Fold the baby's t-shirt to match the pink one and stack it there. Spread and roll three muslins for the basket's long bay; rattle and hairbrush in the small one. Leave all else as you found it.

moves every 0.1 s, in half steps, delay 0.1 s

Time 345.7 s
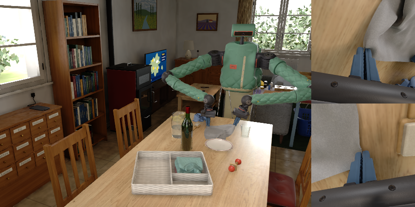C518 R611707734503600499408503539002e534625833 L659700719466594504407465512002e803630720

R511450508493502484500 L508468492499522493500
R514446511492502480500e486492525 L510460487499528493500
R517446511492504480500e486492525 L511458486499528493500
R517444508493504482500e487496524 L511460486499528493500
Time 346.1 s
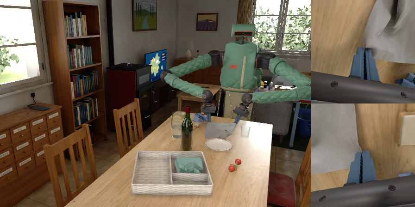C518 R613698735512599494409513540002e531623838 L661695717470595508408469525002e803626718

R516444510493502482500e489496523 L511458486497526494500
R508436503492502483500 L506446489500516500500e497472492
R501426499493500484500 L501428493504506510500e508474497
R499418496493500484500 L499418496507500513500
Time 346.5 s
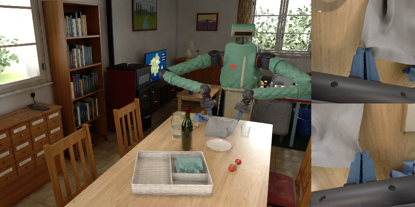C518 R616687736523597489412526541002e527620844 L663687715475596511413473540002e802619716

R499422496494500486500 L499420496507500513500
R497420494494500486500 L497420494506500514500
R497422494494500486500 L497424494506500514500
R500428494 L497428494506500508500e503482497
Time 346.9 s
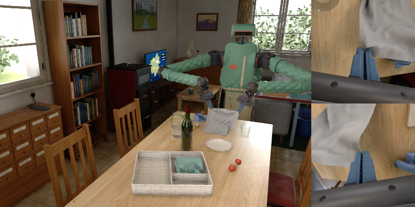C518 R615671735533593484416537540002e525616848 L662671713467593516416463540002e807615717

R499436493497500497500 L497434494e493478493
R497440494 L497440494e489478492
R496438496 L496440496
R499438496e503474480 L496438496
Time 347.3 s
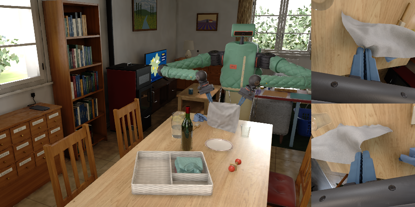C518 R614655733538591482418542538002e524612849 L662655711462591518418458538002e808609716

R499444496 L499444496
R500464497 L501464499
L501486501
hold
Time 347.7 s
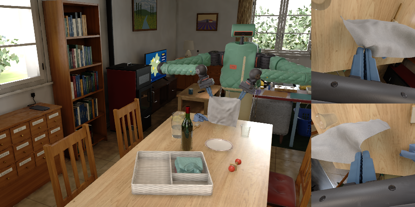C518 R614644732538591482418542539002e524607847 L661644710462591518418458538002e807605715

hold
hold
hold
hold
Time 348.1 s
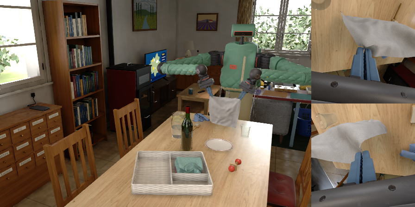C518 R614644732538591482418542539002e524607847 L661644710462591518418458538002e807605715

hold
hold
hold
hold
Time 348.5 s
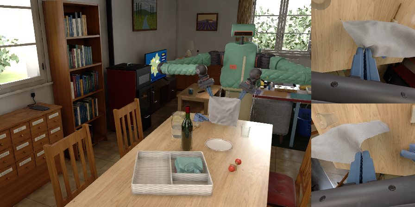C518 R614644732538591482418542538002e524607847 L661644710462591518418458538002e807605715

hold
hold
hold
hold
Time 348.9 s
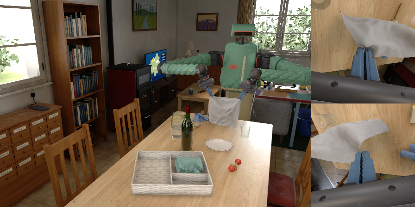C518 R614644732538591482418542539002e524607847 L661644710462591518418458538002e807605715

hold
R500496503
hold
hold
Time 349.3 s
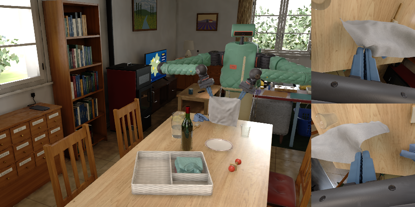C518 R614644732538591482418542538002e524607847 L661644710462591518418458538002e807605715

hold
hold
hold
hold
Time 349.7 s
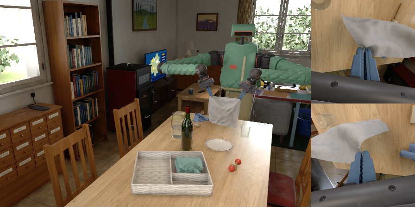C518 R614644732538591482418542538002e524607847 L661644710462591518418458538002e807605715

hold
hold
hold
hold
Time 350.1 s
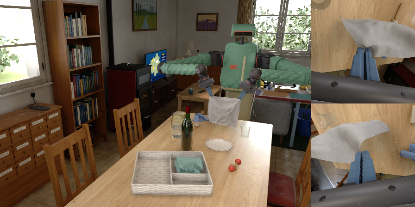C518 R614644732538591482418542538002e524607847 L661644710462591518418458538002e807605715

hold
hold
hold
hold
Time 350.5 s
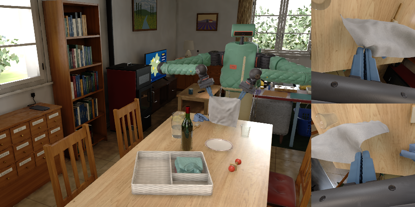C518 R614644732538591482418542538002e524607847 L661644710462591518418458538002e807605715

hold
hold
hold
hold
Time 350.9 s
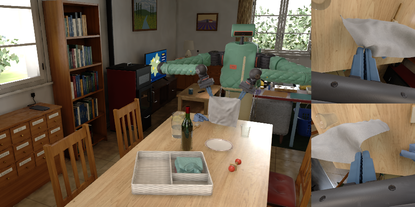C518 R614644732538591482418542538002e524607847 L661644710462591518418458538002e807605715

R501500501 L500498503
R501508504 L501508501
R500518506 L504518501
R497524506 L506524503
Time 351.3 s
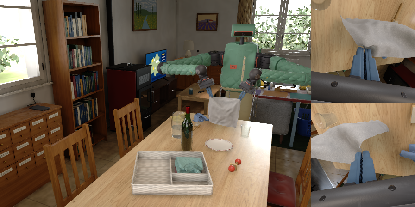C518 R614646732538591482418542538002e524607847 L661646710462591518418458538002e807606715

R499524507 L506524506
R504526516 L507526513
R508528523 L513528521
R511528525 L514528525499500501500e508512506
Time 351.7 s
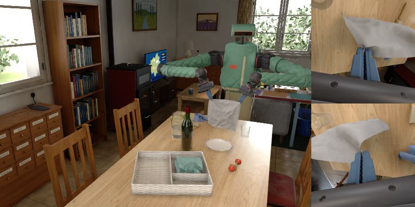C518 R614652734538591482418542538002e523610849 L662652711462591518418458538002e808609716

R511530528 L514530528
R516536533 L517534531
R517540537 L517540537
R518542541 L518544541
